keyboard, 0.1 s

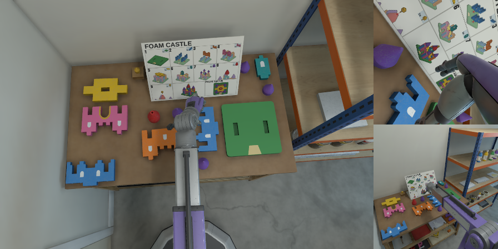R 44 1082 380, 39 92 3, -9 1 100, 93, tips 15 -9 122, 24 102 120, 6 104 123, -9 32 78, -18 32 71. Base. Camera 2004, 0 96 28, 100 0 0

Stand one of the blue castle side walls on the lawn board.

> d1 f7 w1
